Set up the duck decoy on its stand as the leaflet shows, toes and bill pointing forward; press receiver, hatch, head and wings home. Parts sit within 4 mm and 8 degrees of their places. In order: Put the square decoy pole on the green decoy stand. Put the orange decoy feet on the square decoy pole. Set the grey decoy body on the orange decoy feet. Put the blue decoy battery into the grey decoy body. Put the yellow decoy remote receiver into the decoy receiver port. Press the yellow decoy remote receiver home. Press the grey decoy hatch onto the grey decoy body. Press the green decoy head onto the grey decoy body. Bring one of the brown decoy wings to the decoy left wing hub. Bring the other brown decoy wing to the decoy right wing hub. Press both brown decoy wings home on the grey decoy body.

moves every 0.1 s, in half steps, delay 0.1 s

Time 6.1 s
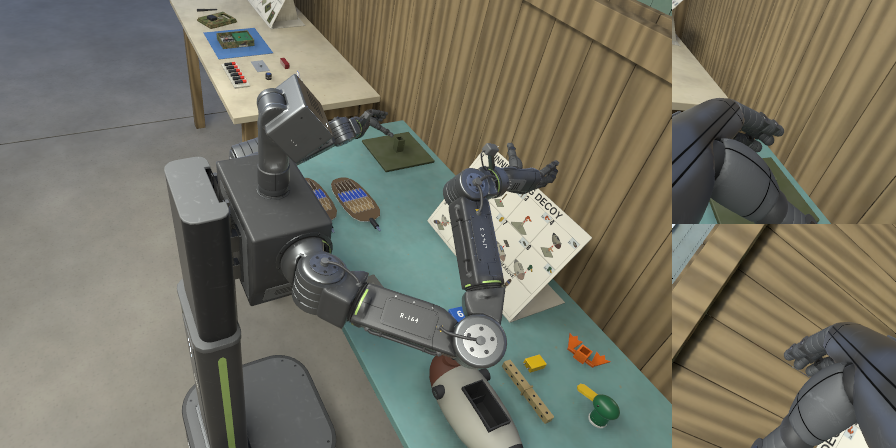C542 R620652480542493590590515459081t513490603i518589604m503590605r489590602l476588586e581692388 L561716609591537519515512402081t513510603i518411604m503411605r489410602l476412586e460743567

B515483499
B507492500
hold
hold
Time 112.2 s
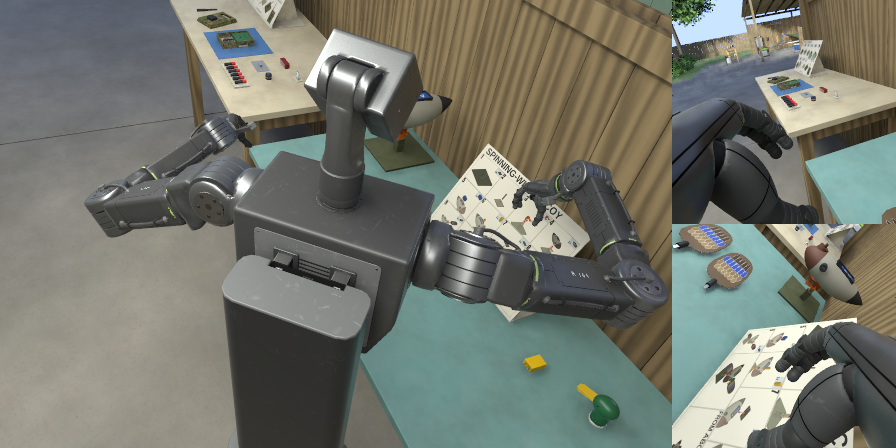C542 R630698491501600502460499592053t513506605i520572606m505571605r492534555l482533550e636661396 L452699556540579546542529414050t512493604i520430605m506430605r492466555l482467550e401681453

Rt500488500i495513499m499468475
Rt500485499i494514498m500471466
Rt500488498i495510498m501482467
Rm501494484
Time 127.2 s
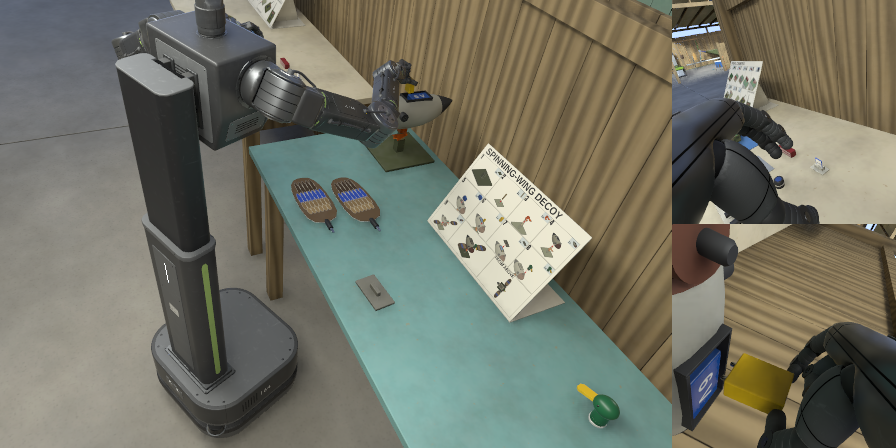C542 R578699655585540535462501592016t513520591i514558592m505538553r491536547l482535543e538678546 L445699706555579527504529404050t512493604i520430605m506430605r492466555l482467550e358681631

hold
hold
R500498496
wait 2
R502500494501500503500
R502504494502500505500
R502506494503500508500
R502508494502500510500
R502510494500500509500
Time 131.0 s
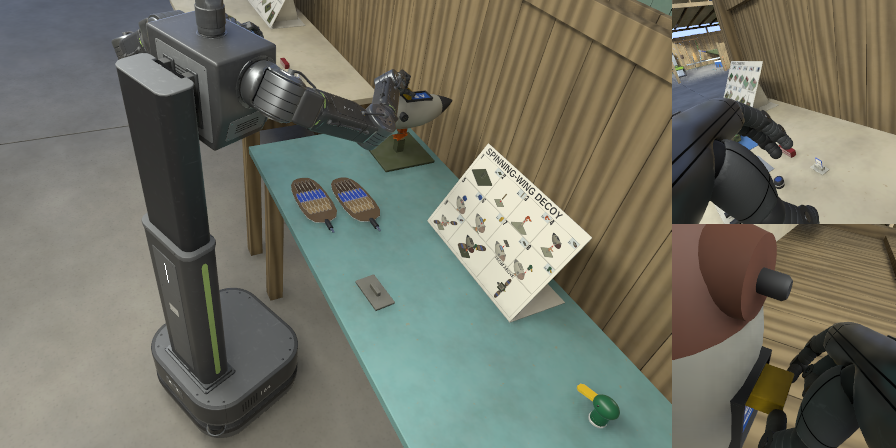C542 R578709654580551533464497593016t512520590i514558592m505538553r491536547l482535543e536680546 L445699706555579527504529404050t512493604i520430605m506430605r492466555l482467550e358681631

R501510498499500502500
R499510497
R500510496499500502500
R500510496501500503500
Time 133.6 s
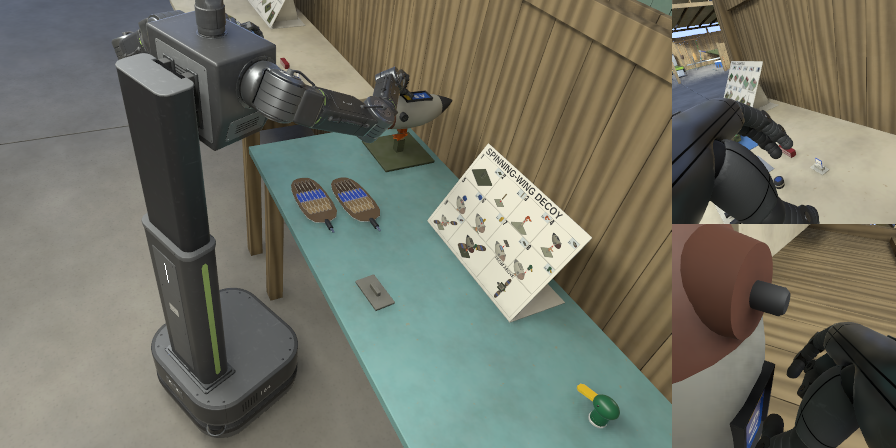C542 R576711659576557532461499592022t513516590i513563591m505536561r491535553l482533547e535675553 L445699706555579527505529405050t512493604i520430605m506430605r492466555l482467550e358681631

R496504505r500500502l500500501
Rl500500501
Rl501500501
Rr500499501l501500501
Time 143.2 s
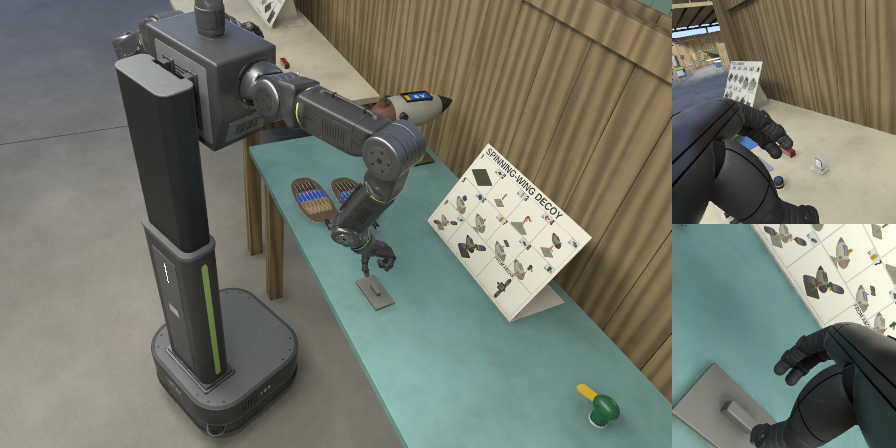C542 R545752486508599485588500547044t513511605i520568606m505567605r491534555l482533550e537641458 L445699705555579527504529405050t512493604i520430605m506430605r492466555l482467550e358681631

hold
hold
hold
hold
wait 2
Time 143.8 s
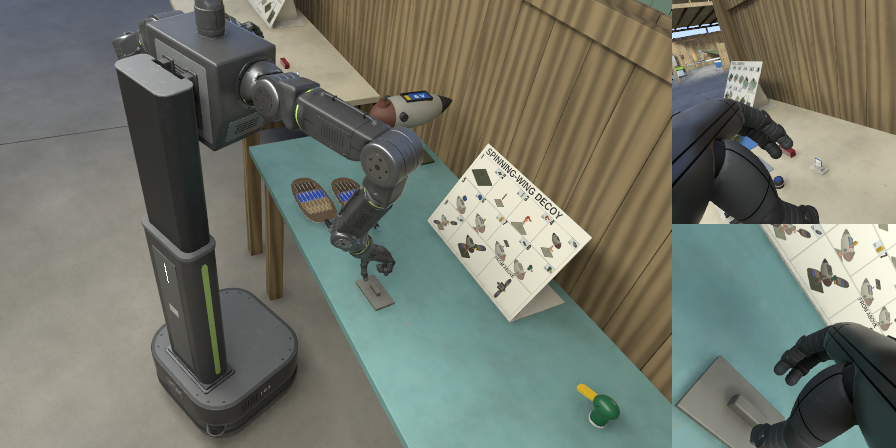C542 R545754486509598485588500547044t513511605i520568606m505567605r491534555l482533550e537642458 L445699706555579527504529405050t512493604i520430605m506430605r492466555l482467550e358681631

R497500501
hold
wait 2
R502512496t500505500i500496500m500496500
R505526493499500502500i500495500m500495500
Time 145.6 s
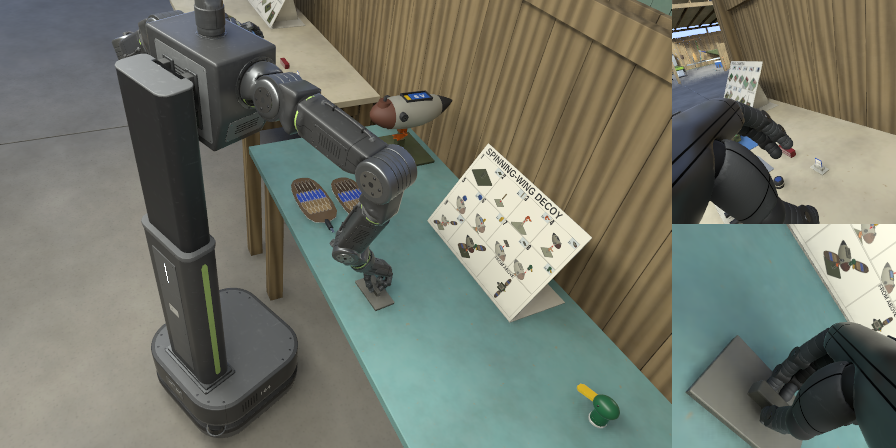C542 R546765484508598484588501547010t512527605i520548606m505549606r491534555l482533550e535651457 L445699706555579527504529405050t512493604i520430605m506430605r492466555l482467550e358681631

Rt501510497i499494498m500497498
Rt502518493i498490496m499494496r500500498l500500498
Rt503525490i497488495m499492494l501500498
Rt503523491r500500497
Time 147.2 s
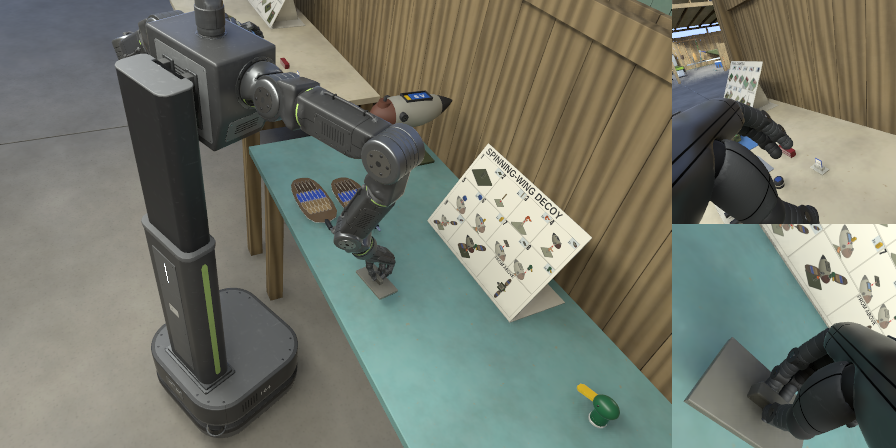C542 R546752484508598484588501547007t512528605i521547606m506548605r492535548l482535543e537638459 L445699706555579527504529405050t512493604i520430605m506430605r492466555l482467550e358681631

hold
hold
R498500499 B500500501
B500496509
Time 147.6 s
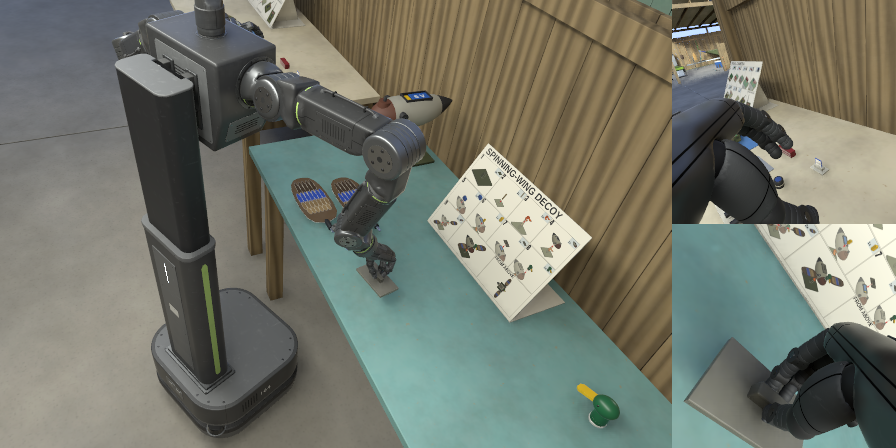C542 R547751484508598484588501547007t512528605i521547606m506548605r492535547l482535543e537638459 L445699706555579527505529405050t512493604i520430605m506430605r492466555l482467550e358681631

B500490523
Rt505522491r500501500 B500484539
B501479552
B501475562
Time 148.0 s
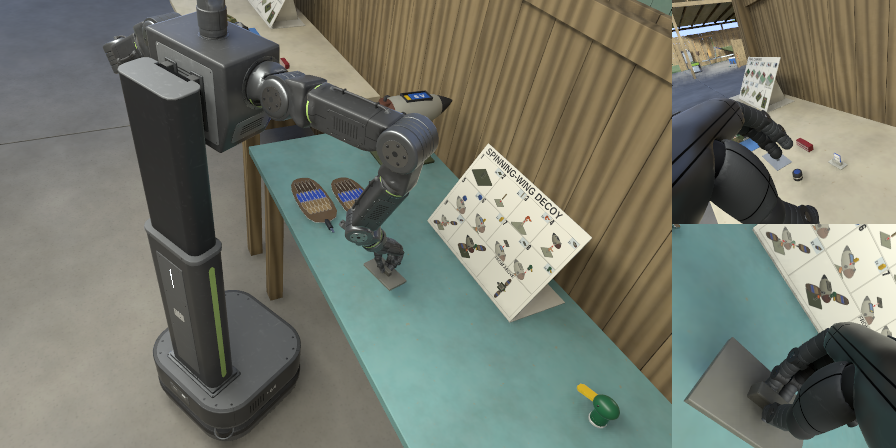C542 R556751493509598485582501557007t513528605i521547606m506548605r492536547l482535543e550638467 L431699702552579533515529406050t512493604i520430605m506430605r492466555l482467550e353681619

B501473567
B501472567
B501474563
B501478555
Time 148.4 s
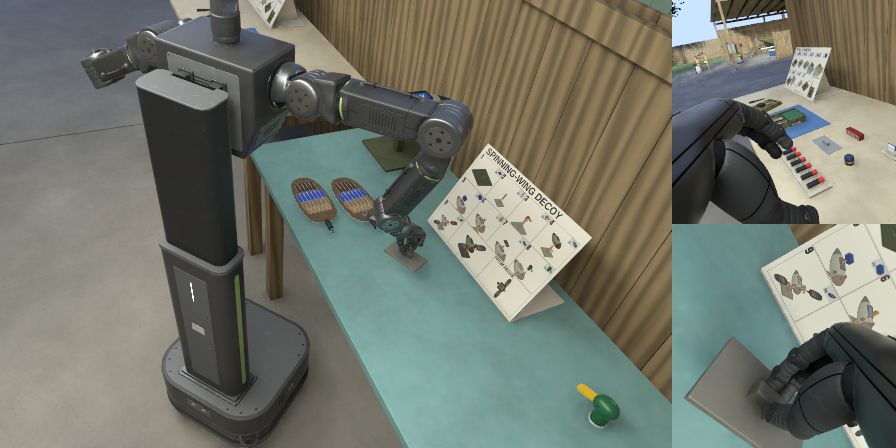C542 R571751511512598487569501572007t513528605i521547606m506548605r492536547l482535543e570638485 L407699691544579543534529411050t512493604i520430605m506430605r492466555l482467550e346681594

B500483542
B500489527
B500495512
hold
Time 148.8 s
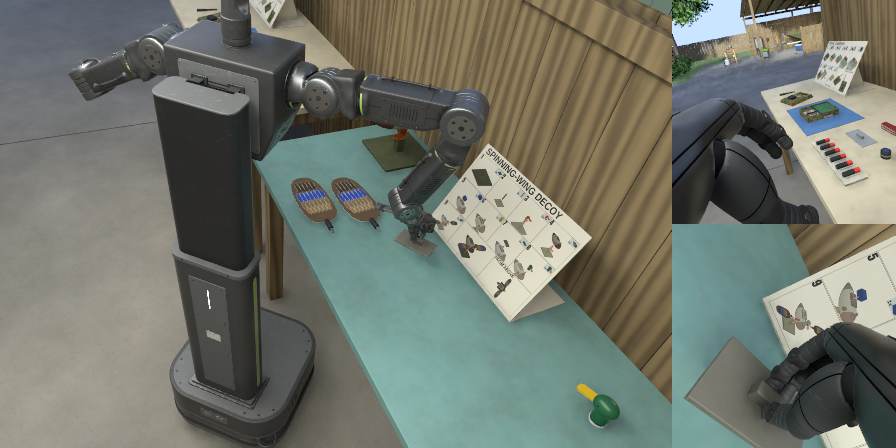C542 R576752521513599489563501578007t513528605i521547606m506548605r492536547l482535543e577638494 L396699685540579546542530414050t512493604i520430605m506430605r492466555l482467550e345681583

hold
hold
hold
hold
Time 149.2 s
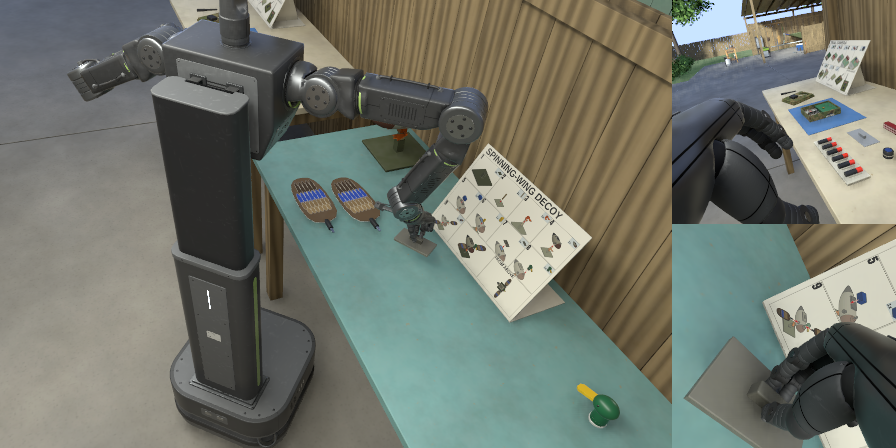C542 R576751521513598488563501578007t513528605i521547606m506548605r492536547l482535543e577638494 L396699685540579546541529414050t512493604i520430605m506430605r492466555l482467550e345681583

R502492520500498500500
R502482546500496500500
R502468575500492500500
R504460591500488500500
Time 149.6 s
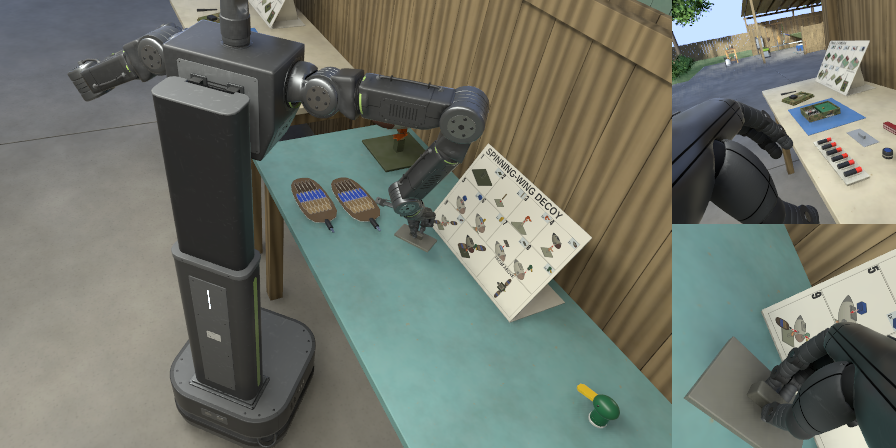C542 R576749528513598489561501579007t513528605i521547606m506548605r492536547l482535543e577636495 L396699685540579546541529414050t512493604i520430605m506430605r492466555l482467550e345681583

R504454606502482501500
R505450613502476501500i496487494
R505446618502474501500
R507444619502474501500
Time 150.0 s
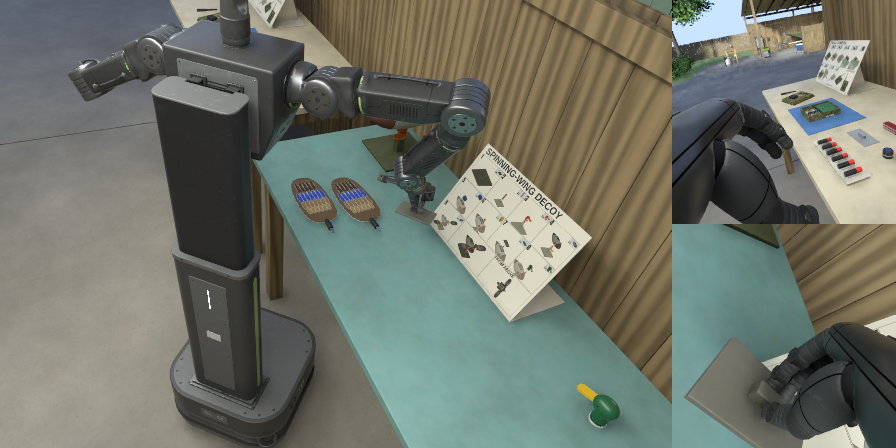C542 R577740548514598490550501586007t513528605i520547606m505548605r492536547l482535543e577633496 L396699685540579546541529414050t512493604i520430605m506430605r492466555l482467550e345681583

R506444621501474503500
R506446621501476503500
R506446621502476501500
R505446620502476501500
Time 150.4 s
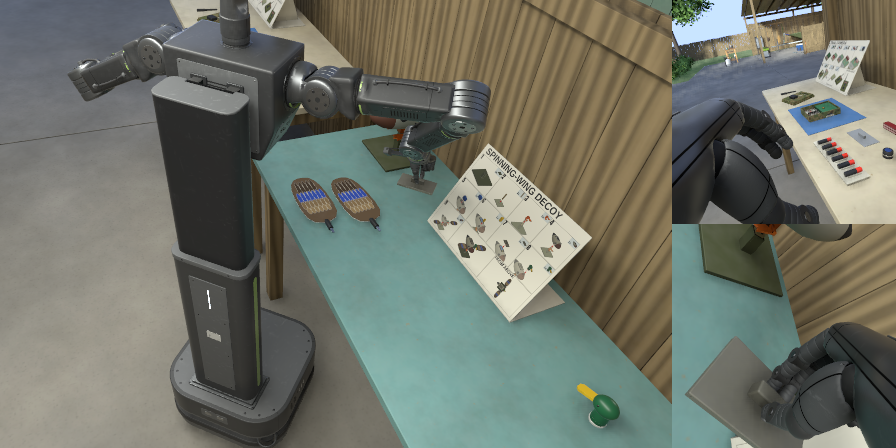C542 R579731571514599492536502593007t513528605i520547606m505548605r492536547l482535543e578636498 L396699685540579546541529414050t512493604i520430605m506430605r492466555l482467550e345681583

R507444619502476501500
R509446615502478501500
R508446617502476501500
R505448618502474501500
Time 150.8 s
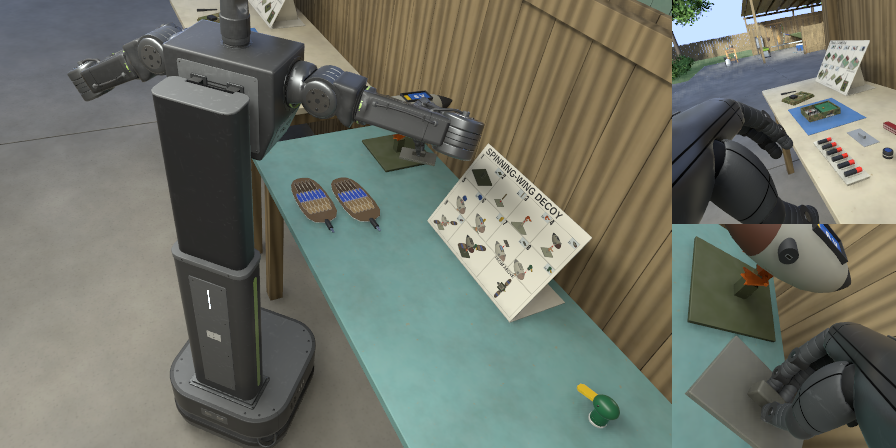C542 R581721593515599495523502597007t513528605i520547606m505548605r492536547l482535543e577659499 L396699685540579546541529414050t512493604i520430605m506430605r492466555l482467550e345681583

R504448622502474501500
R503450623500474500500
R503450623500474500500
R504450622501472498500
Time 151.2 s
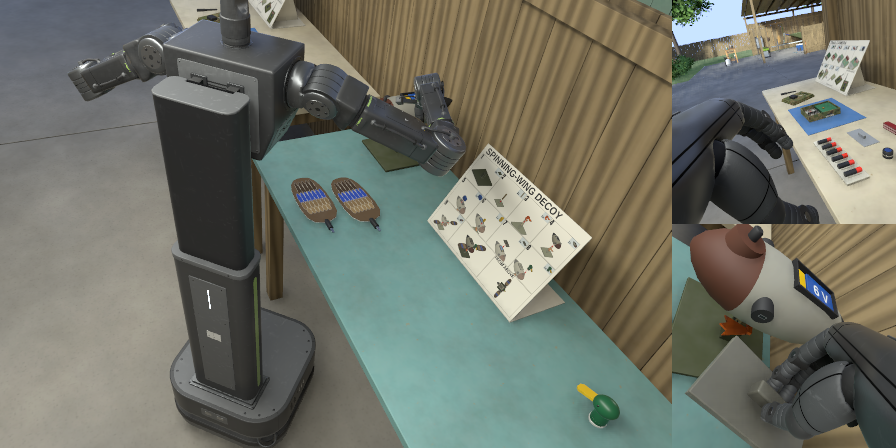C542 R581711618514599497505502600007t513528605i520547606m505548605r492536547l482535543e574675519 L396699685540579546541529414050t512493604i520430605m506430605r492466555l482467550e345681583

R506452622503472499500
R506456621503470499500
R506462621503468499500
R507470619501466498500
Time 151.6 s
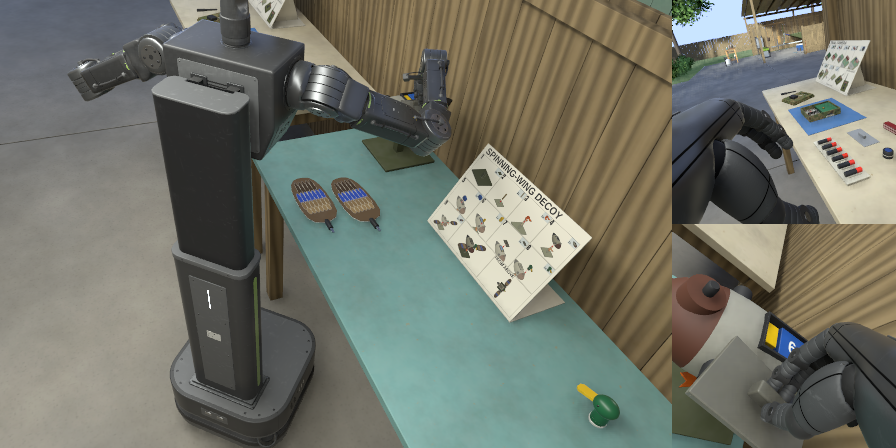C542 R582704638513599500487501599007t513528605i520547606m505548605r492536547l482535543e569675544 L396699685540579546541529414050t512493604i520430605m506430605r492466555l482467550e345681583

R506482603501466498500
R505496583501468498500
R505510554501476498500
R504520532501486498500
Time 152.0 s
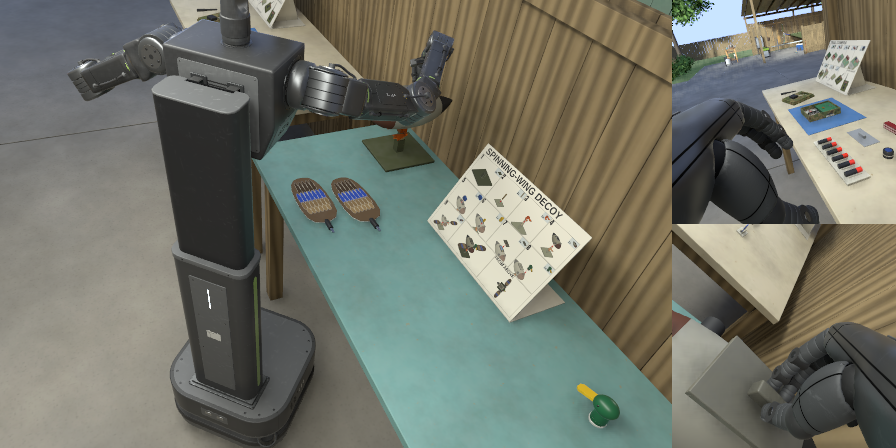C542 R583702655512599503467501595007t513528605i520547606m505548605r492536547l482535543e561667564 L396699686540579546542529414050t512493604i520430605m506430605r492466555l482467550e345681583

R503520512502494496500
R505514504
R503508499501500498500
hold
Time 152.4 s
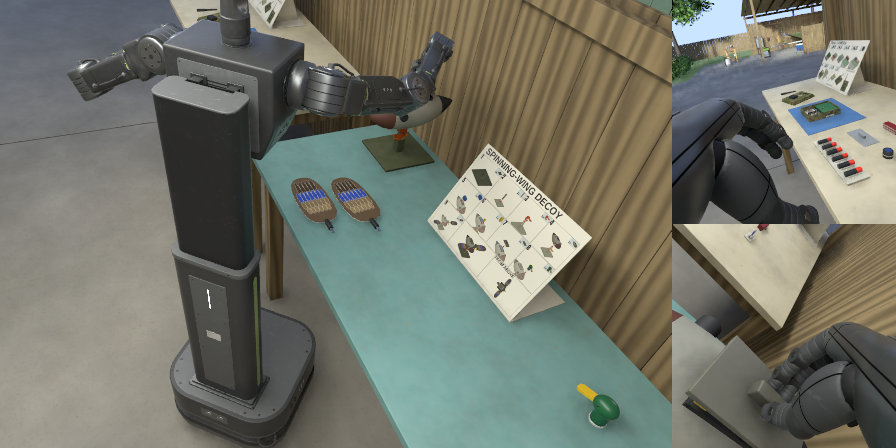C542 R583705658513599504465501594007t513528605i520547606m505548605r492536547l482535543e559666567 L396699685540579546541529414050t512493604i520430605m506430605r492466555l482467550e345681582

hold
hold
Rt503522491i497487495m499491496
hold
R501498494
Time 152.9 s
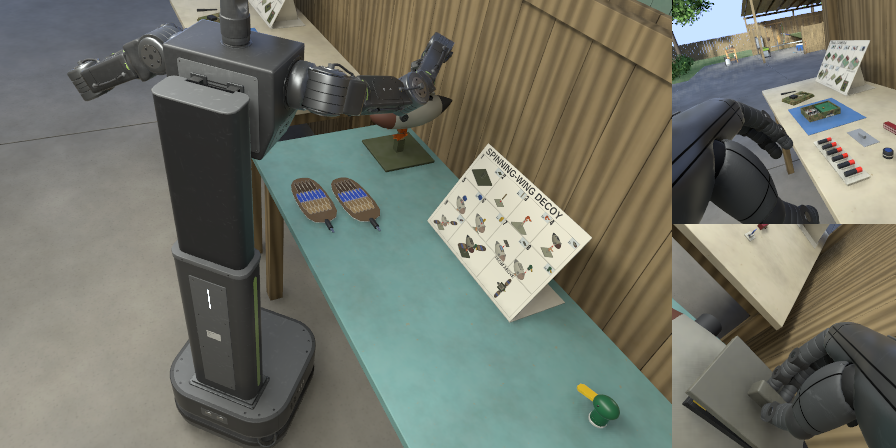C542 R583705658513599504465501594007t513528604i520548606m505548605r492536547l482535543e559666567 L396699685540579546541529414050t512493604i520430605m506430605r492466555l482467550e345681583

hold
hold
hold
hold
R502502496500496500500
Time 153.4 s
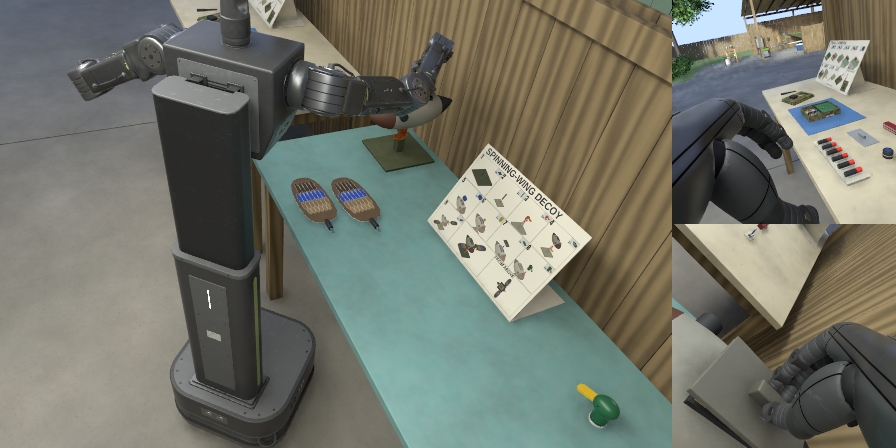C542 R583705657513599504465501594007t513528604i519548606m505548605r492536547l482535543e559667567 L396699685540579546541529414050t512493604i520430605m506430605r492466555l482467550e345681583

R502506496503494499500
R502508496504492500500t502522492
R502510496504492500500
R500510496
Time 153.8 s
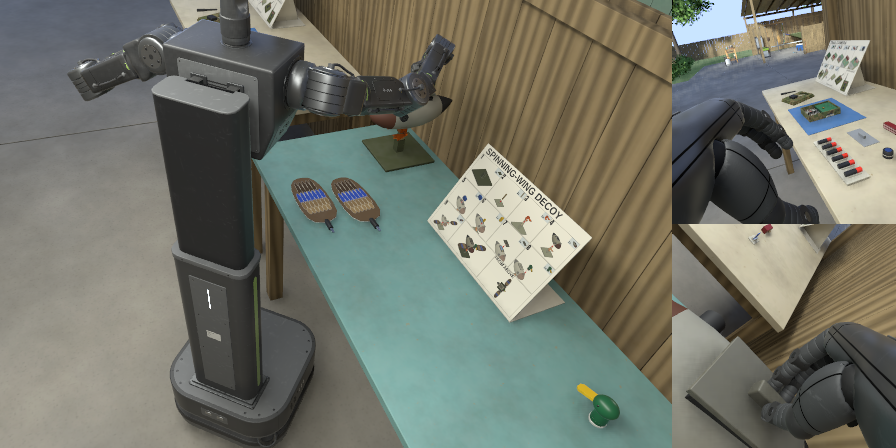C542 R584707657513599506461500592007t512528605i519547606m505548605r492536547l482535543e559667567 L396699685540579546541529414050t512493604i520430605m506430605r492466555l482467550e345681583

R500510496
R499508497
R499508497
hold
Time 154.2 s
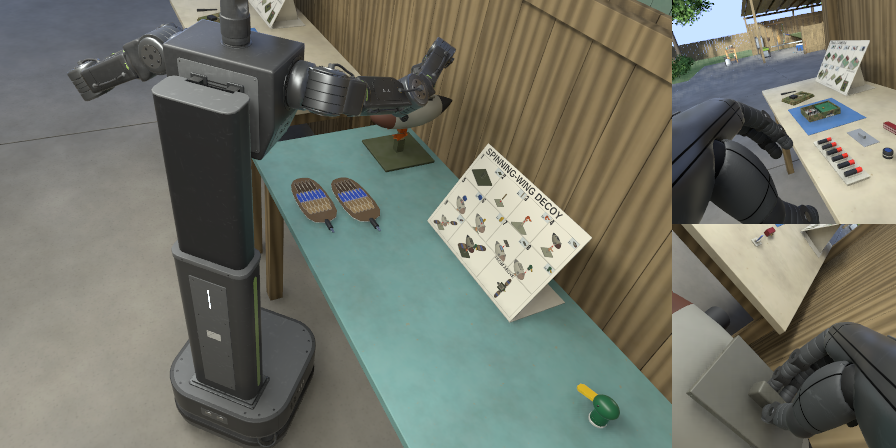C542 R584708658513599507460499592007t512528605i519547606m505548605r492536547l482535543e558667567 L396699685540579546541529414050t512493604i520430605m506430605r492466555l482467550e345681583

hold
R499498497
hold
hold
hold
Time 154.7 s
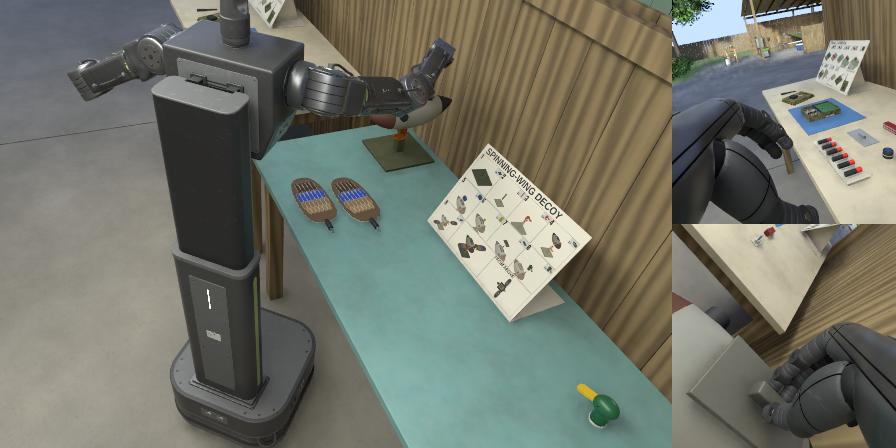C542 R584708658513599507460499592007t512528605i519547606m505547605r492536547l482535543e558667568 L396699685540579546541529414050t512493604i520430605m506430605r492466555l482467550e345681583

hold
hold
R497494492502502496500
R494490489501504494500
R494492489
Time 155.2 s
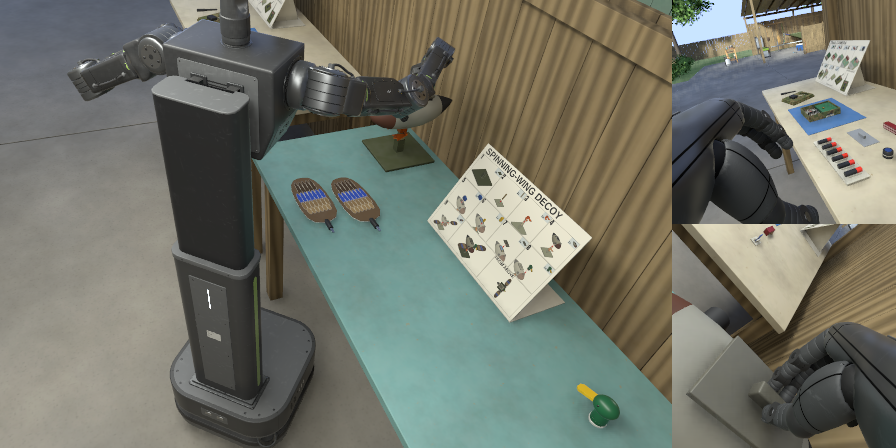C542 R583708657515599507461500592007t512528605i519547606m505548605r492536547l482535543e559669566 L396699686540579546541529414050t512493604i520430605m506430605r492466555l482467550e345681583

R497500492
R499504497501500498500
R500506500
R500504504
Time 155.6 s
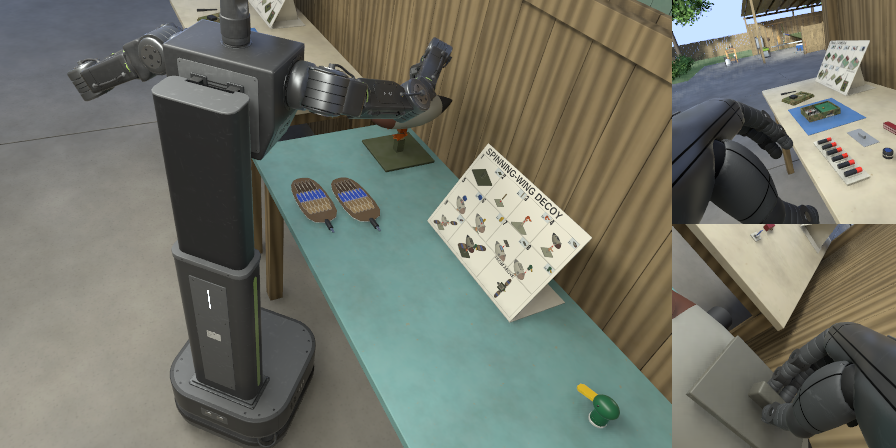C542 R583708657516598507461500592007t512528605i519547606m505548605r492536547l482535543e560670565 L396699685540579546541529414050t512493604i520430605m506430605r492466555l482467550e345681583

R499502506
R500502509497500501500
R503504508495500502500i498488495
R504504506493500501500
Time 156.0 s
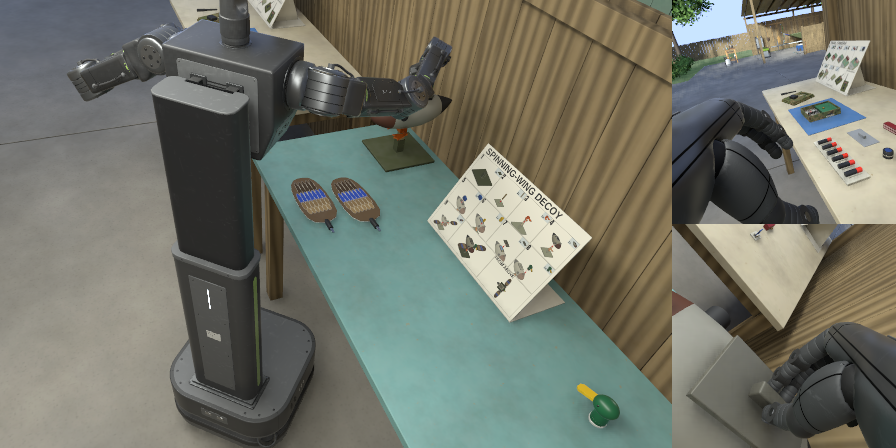C542 R583708658515599505461501592007t512528605i519547606m505548605r492536547l482535543e558667568 L396699685540579546541529414050t512493604i520430605m506430605r492466555l482467550e345681583

R502504501491500500500
R501506494
R498500488
hold
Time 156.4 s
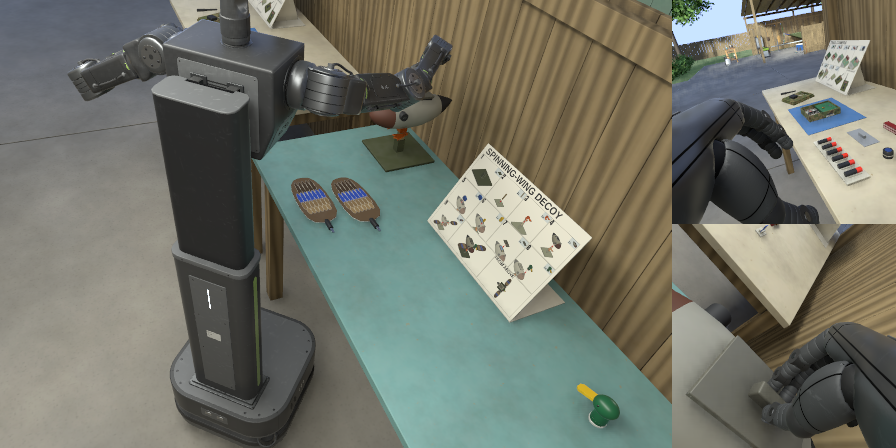C542 R583709658515599501461505592007t512528605i519547606m505548605r492536547l482535543e557666570 L396699686540579546541529414050t512493604i520430605m506430605r492466555l482467550e345681583

hold
hold
hold
hold
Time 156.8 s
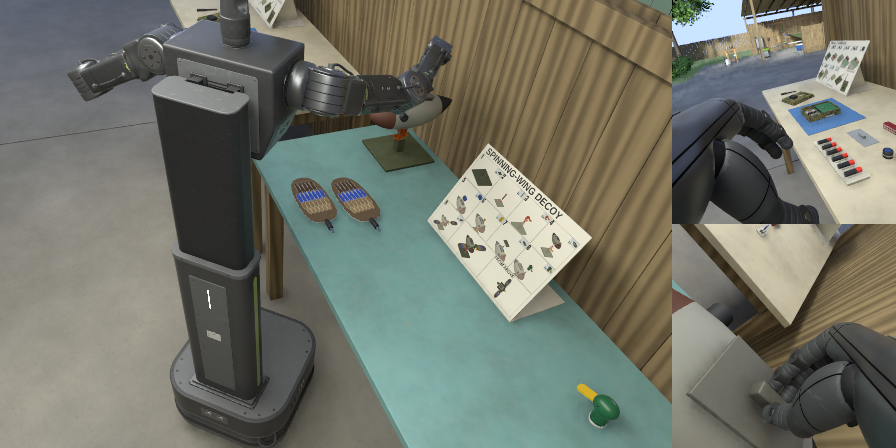C542 R583709658515599501461505592007t512528605i519547606m505547605r492536547l482535543e557666569 L396699685540579546541529414050t512493604i520430605m506430605r492466555l482467550e345681583

hold
R500504496498500499500
R500510496
R499514497
R499518497498500499500
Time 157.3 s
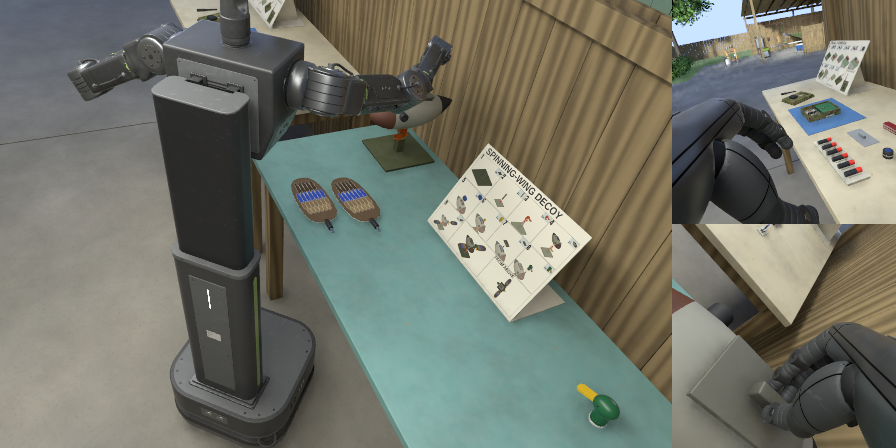C542 R583709658516599501461505592007t511528605i519547606m505547605r492536547l482535543e557666570 L396699685541579546541529414050t512493604i520430605m506430605r492466555l482467550e345681583

R499522497496500500500
R499524497
R502526496
R503524497
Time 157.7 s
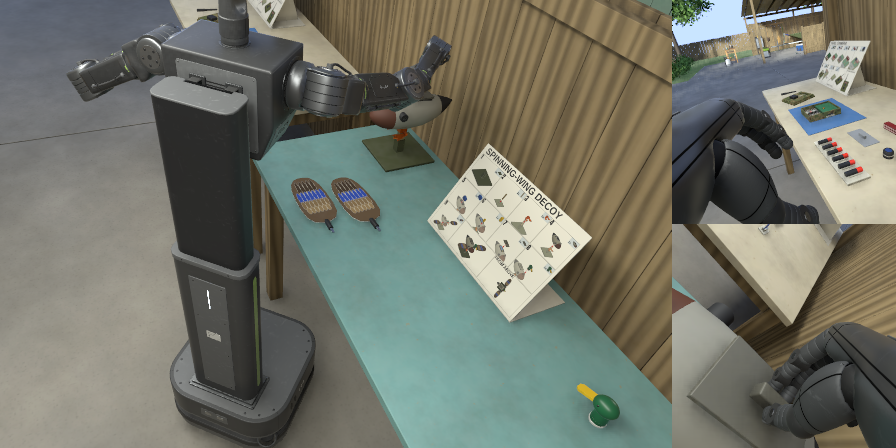C542 R583710658516599500462506592007t511527605i519546605m505547604r492536547l482535543e555665571 L396699685541579546542529414050t512493604i520430605m506430605r492466555l482467550e345681583

R504516495
R502508494
R502502494498500499500
R502498496
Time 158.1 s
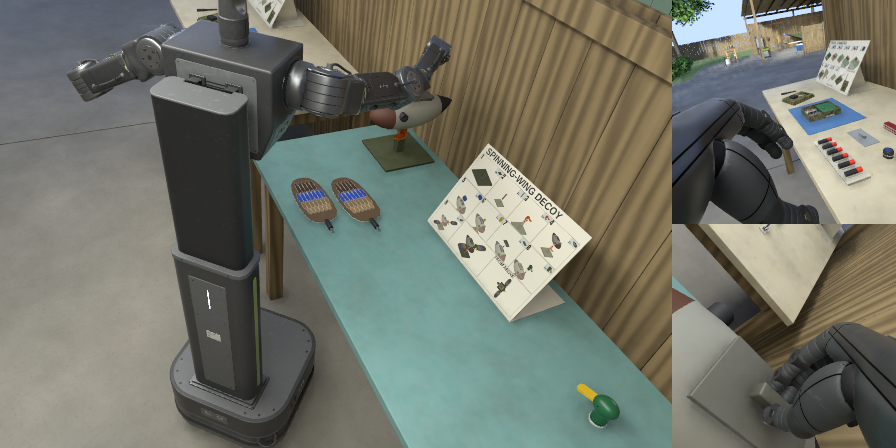C542 R583710658516599499462507592007t511527605i519546605m505547604r492536547l482535543e556665571 L396699685541579546541529414050t512493604i520430605m506430605r492466555l482467550e345681583

hold
hold
hold
Rt501512496i499494498m500496498
R500502496t500499500i500499500m500499500
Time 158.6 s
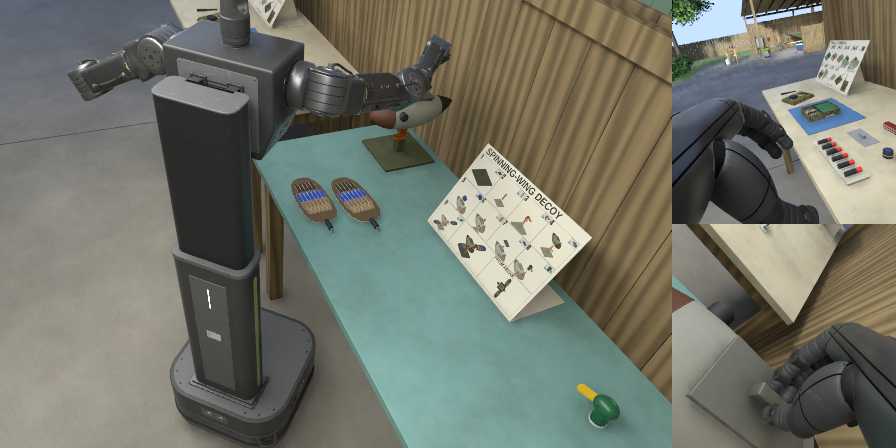C542 R583709658516599499462507592007t511527605i519547606m505547605r492536547l482535543e556665571 L396699685540579546541529414050t512493604i520430605m506430605r492466555l482467550e345681583

Ri500501500m500501500
Rt500499500i500502500m500502500
Rt500499500i500503500m500503500
R500498496t500498500i500503500m500503500
R500478496t501493499i500511499m500508500r500500501l500498502
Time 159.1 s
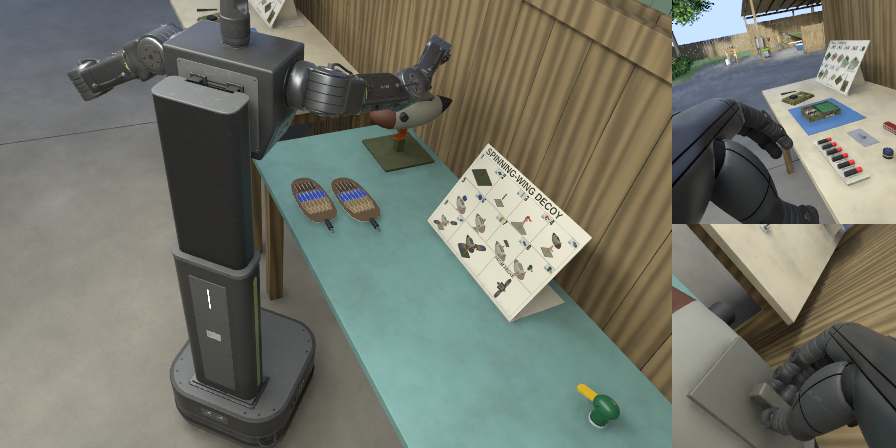C542 R583710658516599499462507592012t511524605i519548605m505549605r492536547l482535543e556665571 L396699685540579546541529414050t512493604i520430605m506430605r492466555l482467550e345681583

R500452496t501495499i500513499m500508500r500498505l500499502
R500424496502502501500t501497499i501508499r500499504l501498505
R502410490503506503500t501500500i501502501l501499503
R509418474508522512500r500500502
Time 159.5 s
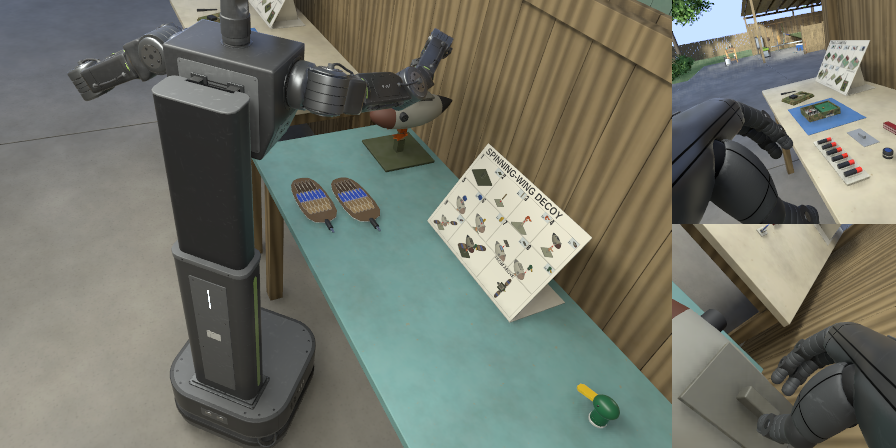C542 R583700658516599499462507592027t512520604i520559605m505557605r492535551l482533546e559662569 L396699685540579546541529414050t512493604i520430605m506430605r492466555l482467550e345681583

R520436454514540519500l500500501e548514434
R531458433517552525500i500499500r500500502l500500502e562524403
R537474416519556528500
R540488402518556529500r500500502
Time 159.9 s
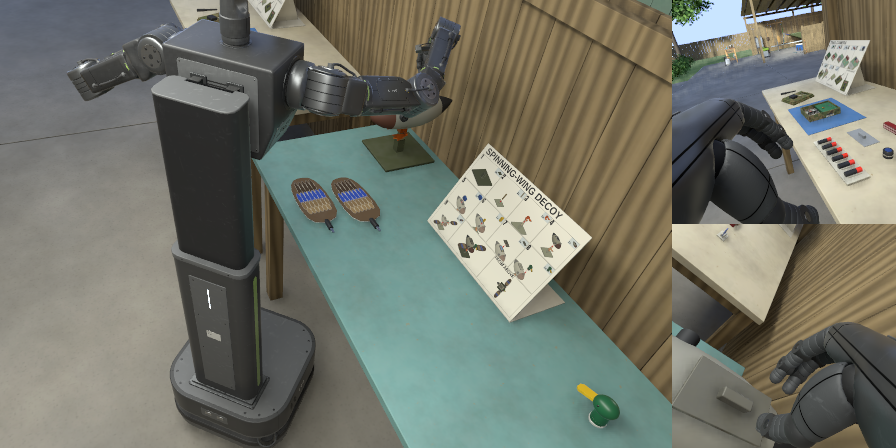C542 R587689650505600505486496599026t513520605i520558606m505558605r492535553l482533548e569666554 L396699686541579546541529414050t512493604i520430605m506430605r492466555l482467550e345681583

R543494396519556528500l500500501
R543498396519556528500
R541502400519554528500r500499501
R537502409516548524500
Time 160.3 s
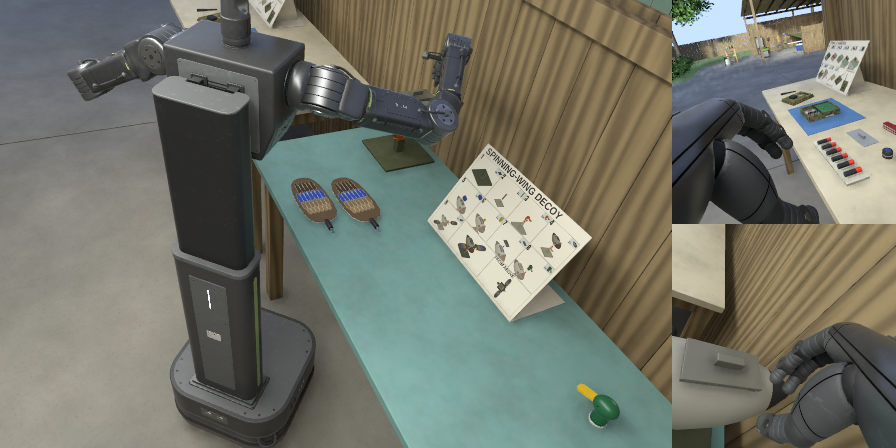C542 R594688632492598517523485596026t513520605i520558606m505558605r492534555l482533550e575670530 L396699685541579546541529414050t512493604i520430605m506430605r492466555l482467550e345681583

R532500422513540521500
R524498439511528516500
R519498452507518509500
R511498470502510505500
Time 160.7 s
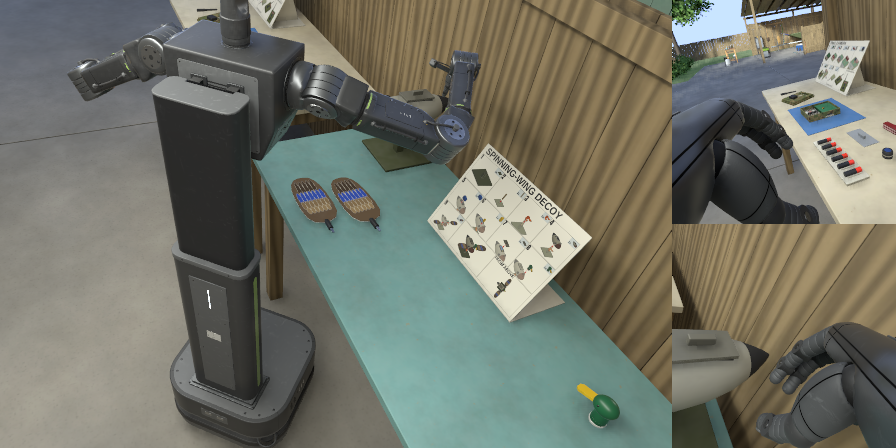C542 R600688619486595528546481587026t513520605i520558606m505558605r492534555l482533550e577667515 L396699685540579546541529414050t512493604i520430605m506430605r492466555l482467550e345681583

R504498486501504503500
hold
hold
hold
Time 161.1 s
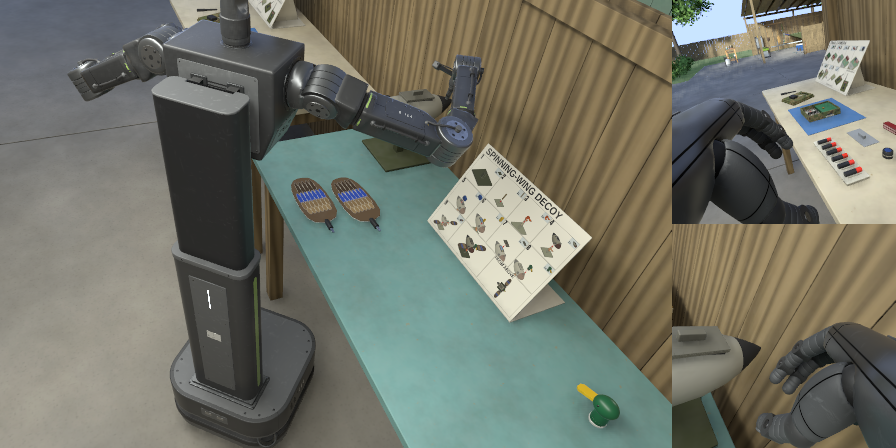C542 R601688617485594529549481585026t513520605i520558606m505558605r492534555l482533550e577666513 L396699685540579546541529414050t512493604i520430605m506430605r492466555l482467550e345681583

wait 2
B497497498
B492491494
B487484490
B482478486
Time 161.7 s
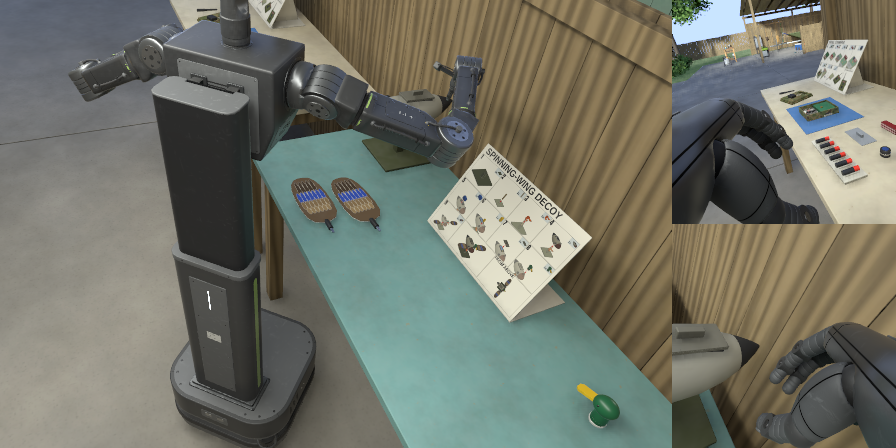C542 R603688613486595529550482584026t513520605i520558606m505558605r492534555l482533550e580666506 L399700684541579546540529413050t512493604i520430605m506430605r492466555l482467550e348681580

B476472482
R503500493 B471466479
B467462476
B464458473
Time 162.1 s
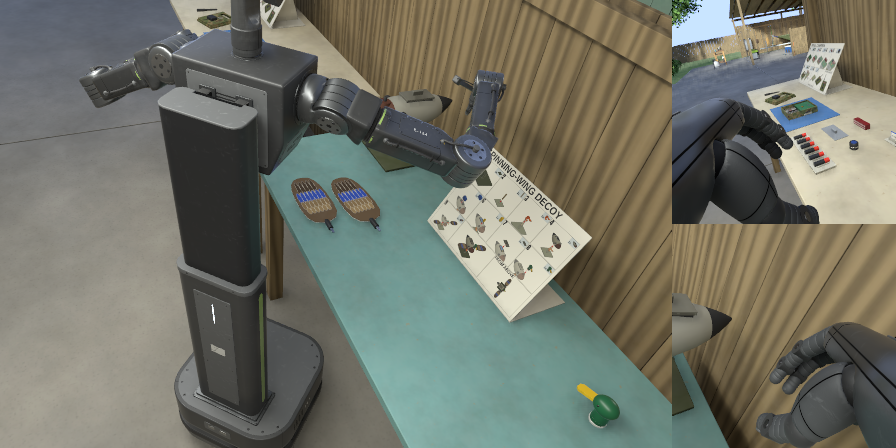C542 R617688588487595530555481581026t513520605i520558606m505558605r492534555l482533550e587666481 L418699670544579543535529411050t512493604i520430605m506430605r492466555l482467550e361681570

B461454470
B458451468
B456450467
B455448466
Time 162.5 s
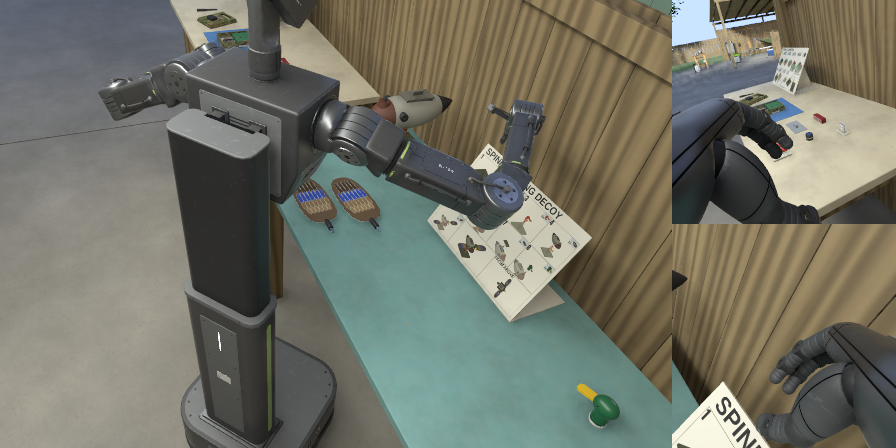C542 R635688548490595531563481576026t513520605i520558606m505558605r492534555l482533550e596666443 L445699649547579539527529408050t512493604i520430605m506430605r492466555l482467550e379681553

B454448466
B454448467
B456449467
B458451468
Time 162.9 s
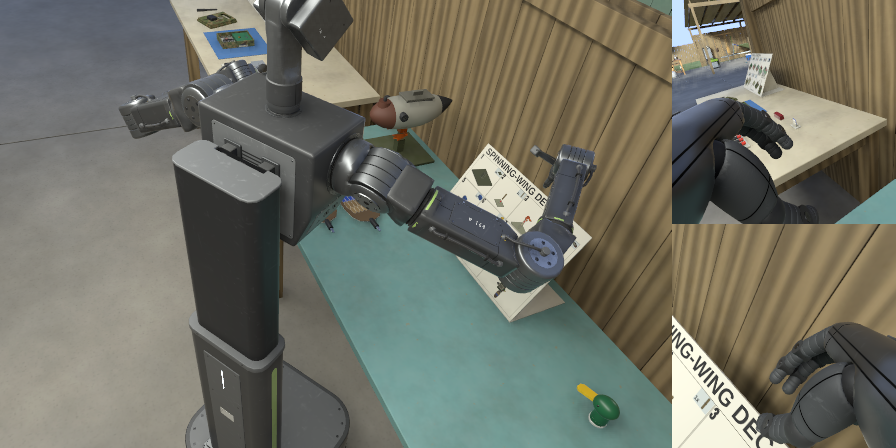C542 R651688501493594532570481569026t513520605i520558606m505558605r492534555l482533550e601666402 L472699621551579534517529406050t512493604i520430605m506430605r492466555l482467550e397681533

B460454470
B463457472
B467461475
B471466478
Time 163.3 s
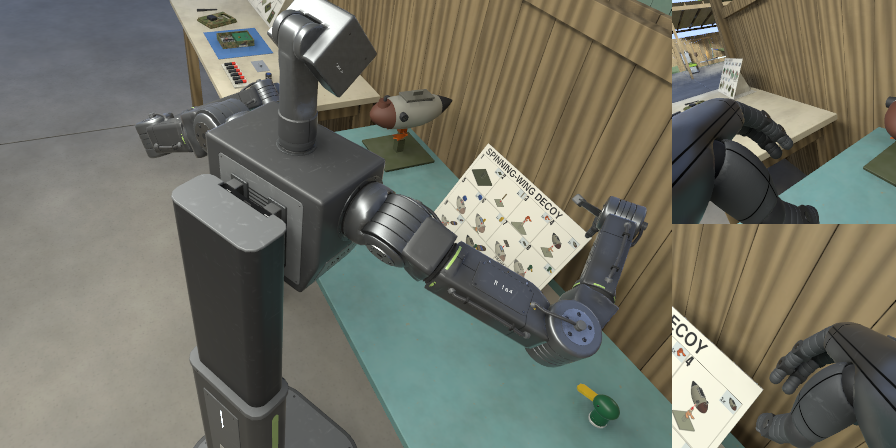C542 R661688459496594533576481562026t513520605i520558606m505558605r492534555l482533550e602666367 L493699595554579529509530405050t512493604i520430605m506430605r492466555l482467550e410681515

B475471482
B480477485
B486483489
B491490493
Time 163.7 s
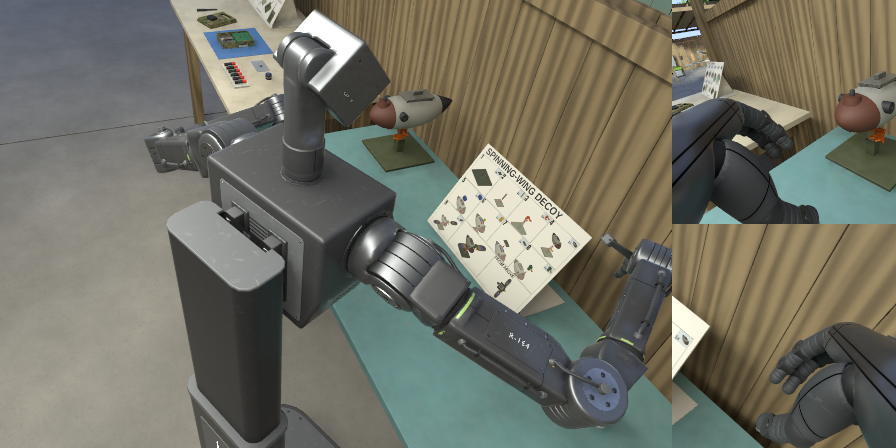C542 R665688434498594533579481558026t513520605i520558606m505558605r492534555l482533550e602666348 L505699579555579527504530405050t512493604i520430605m506430605r492466555l482467550e417681505

hold
hold
hold
hold
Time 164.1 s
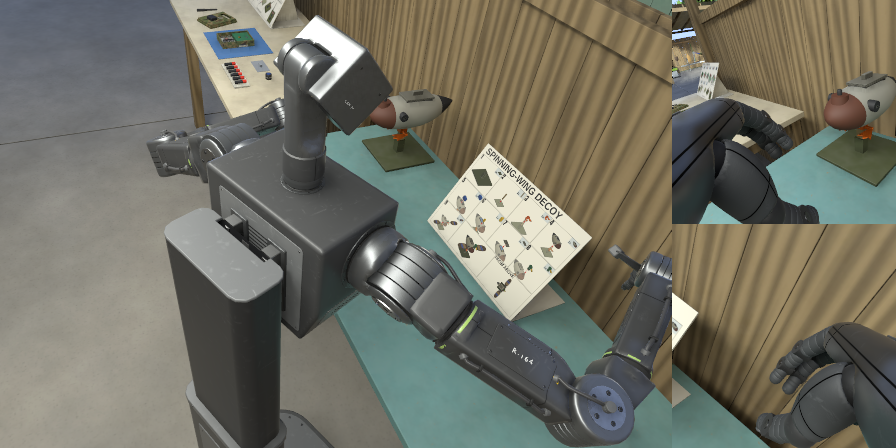C542 R665688431498595533580481558026t513520605i520558606m505558605r492534555l482533550e601666346 L506699577556579526503529404050t512493604i520430605m506430605r492466555l482467550e417681504

hold
hold
R499518482502504501500t500495500i500505500m501506501
R498540469506508502500t500490500i500511500m501511501
